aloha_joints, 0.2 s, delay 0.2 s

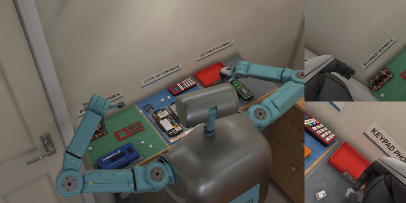R joints 116 87 -122 114 56 -47 48, 480 -446 42, 3 -1 -100, 99 -13 3, 1, tips 18 34 106, 18 57 108, 6 44 67. L joints 121 69 -67 123 91 -101 52, 413 299 324, 0 0 -100, -100 0 0, 96, tips 15 12 123, 21 -106 124, 4 -106 125. Torso joints 283. Base. Camera -590 612 1551, 58 -33 -74, -53 -84 -4
[2.110, 1.210, -1.165, 2.140, 1.587, -1.761, 0.915, 1.00, 0.015, 0.012, 0.123, 0.021, -0.106, 0.124, 0.004, -0.106, 0.125, 2.025, 1.525, -2.122, 1.981, 0.979, -0.819, 0.843, 0.02, 0.018, 0.034, 0.106, 0.018, 0.057, 0.108, 0.006, 0.044, 0.067, 0.283, 0.000, 0.000, 0.000]

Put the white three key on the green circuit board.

[2.111, 1.210, -1.165, 2.140, 1.587, -1.761, 0.915, 1.00, 0.015, 0.012, 0.123, 0.021, -0.106, 0.124, 0.004, -0.106, 0.125, 2.001, 1.502, -2.090, 2.020, 0.829, -1.038, 1.223, 0.00, 0.018, 0.036, 0.105, 0.018, 0.055, 0.107, 0.006, 0.044, 0.067, 0.283, 0.000, 0.000, 0.000]
